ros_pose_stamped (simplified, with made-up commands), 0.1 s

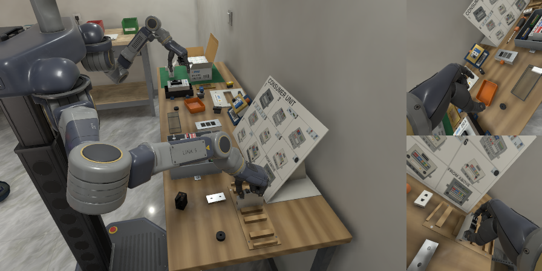R 534 -301 71, 0 0 -100, 100 0 0, 24, tips 15 20 124, 16 74 125, 6 44 66, -10 41 58, -21 40 53. L 403 396 226, 0 0 -100, -90 43 0, 49, tips 15 -3 124, 15 -91 126, 6 -44 74, -10 -40 66, -21 -39 60. Base. Camera 315 -818 656, 13 82 -56, 98 -18 -4
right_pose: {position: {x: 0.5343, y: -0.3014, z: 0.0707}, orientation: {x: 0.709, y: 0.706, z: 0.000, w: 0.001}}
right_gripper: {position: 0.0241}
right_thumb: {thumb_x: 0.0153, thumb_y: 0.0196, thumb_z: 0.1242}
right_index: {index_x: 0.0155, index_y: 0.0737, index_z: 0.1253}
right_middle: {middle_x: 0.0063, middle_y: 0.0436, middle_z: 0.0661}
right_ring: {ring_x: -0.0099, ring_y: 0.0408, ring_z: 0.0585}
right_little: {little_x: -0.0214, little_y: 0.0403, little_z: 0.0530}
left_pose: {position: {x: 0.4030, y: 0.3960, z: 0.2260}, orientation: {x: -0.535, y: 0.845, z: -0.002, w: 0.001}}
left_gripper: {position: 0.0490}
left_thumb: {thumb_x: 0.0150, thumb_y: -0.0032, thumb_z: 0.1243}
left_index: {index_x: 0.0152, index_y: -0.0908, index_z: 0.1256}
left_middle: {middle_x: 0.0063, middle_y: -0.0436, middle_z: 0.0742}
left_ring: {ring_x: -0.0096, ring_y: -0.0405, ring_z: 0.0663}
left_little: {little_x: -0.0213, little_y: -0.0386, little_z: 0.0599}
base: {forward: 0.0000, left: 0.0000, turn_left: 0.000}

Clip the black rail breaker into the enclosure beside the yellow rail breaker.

right_pose: {position: {x: 0.5340, y: -0.3012, z: 0.0950}, orientation: {x: 0.709, y: 0.706, z: 0.001, w: 0.001}}
right_gripper: {position: 0.0090}
right_thumb: {thumb_x: 0.0170, thumb_y: 0.0406, thumb_z: 0.1194}
right_index: {index_x: 0.0178, index_y: 0.0525, index_z: 0.1196}
right_middle: {middle_x: 0.0063, middle_y: 0.0436, middle_z: 0.0631}
right_ring: {ring_x: -0.0099, ring_y: 0.0417, ring_z: 0.0571}
right_little: {little_x: -0.0214, little_y: 0.0413, little_z: 0.0510}
left_pose: {position: {x: 0.4033, y: 0.3957, z: 0.2260}, orientation: {x: -0.535, y: 0.845, z: -0.002, w: 0.001}}
left_gripper: {position: 0.0484}
left_thumb: {thumb_x: 0.0151, thumb_y: -0.0033, thumb_z: 0.1243}
left_index: {index_x: 0.0153, index_y: -0.0910, index_z: 0.1256}
left_middle: {middle_x: 0.0063, middle_y: -0.0436, middle_z: 0.0743}
left_ring: {ring_x: -0.0096, ring_y: -0.0405, ring_z: 0.0664}
left_little: {little_x: -0.0209, little_y: -0.0391, little_z: 0.0595}
base: {forward: -0.0001, left: 0.0001, turn_left: 0.000}
